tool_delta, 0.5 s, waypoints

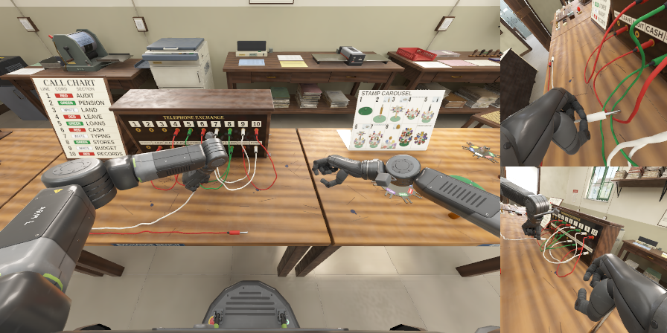R 236 459 367, -53 85 1, -54 -34 77, 7, tips 17 31 107, 18 63 108, 6 43 74, -10 40 66, -22 39 60. L -204 540 406, 5 98 17, 99 -8 15, 0, tips 16 -36 107, 19 -52 108, 7 -45 62, -10 -43 56, -22 -42 51. Base. Head 0 46. Camera 610, 0 73 68, 100 0 0

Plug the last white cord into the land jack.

R500500500500500500501t500500500i500500500m500500500r500500499l500500500 L594514518498509501501t503486492i503513491m500500500r500500500l500500500 B500500500
